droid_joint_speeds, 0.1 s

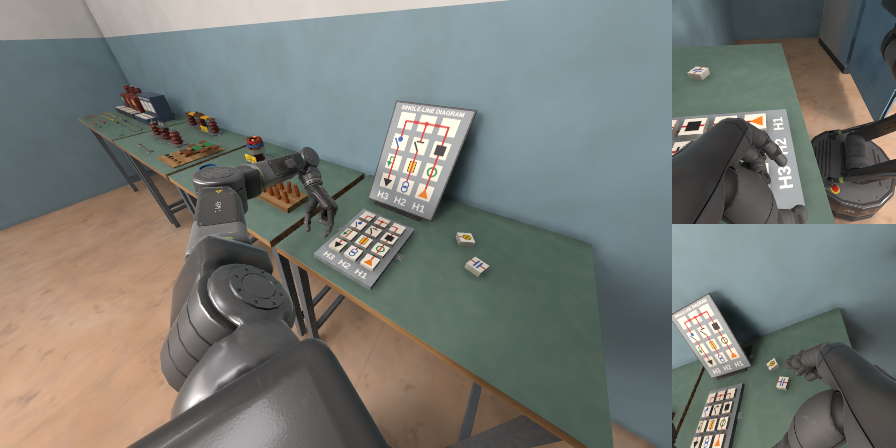R joints 73 41 -35 108 -90 73 -100, 460 -60 373, -22 87 -45, 97 14 -20, 96, tips 15 -12 123, 21 106 124, 4 106 125, -13 107 122, -28 104 102. L joints 49 84 -56 61 133 -107 -70, 271 538 95, -51 -29 -81, -50 87 0, 28, tips 16 -17 124, 15 -77 125, 6 -43 71, -10 -40 61, -22 -40 56. Torso joints 296. Base. Head 57 39. Camera 57 74 547, 40 65 -65, 84 -54 -3

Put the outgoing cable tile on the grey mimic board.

[0.00, 0.00, 0.00, 0.00, 0.00, 0.00, 0.00, 0.00, 0.000, 0.000, 0.000, 0.000, 0.000, 0.000, 0.000, 0.000, 0.000, 0.000, 0.000, 0.000, 0.000, 0.000, 0.000, -0.47, 0.60, -0.37, -0.01, 0.83, 0.15, -0.22, 0.70, 0.000, 0.000, 0.000, 0.000, 0.000, 0.000, 0.000, 0.000, 0.000, 0.000, 0.000, 0.000, 0.000, 0.000, 0.000, 0.000, 0.000, 0.000, 0.00, 0.00, 0.00]
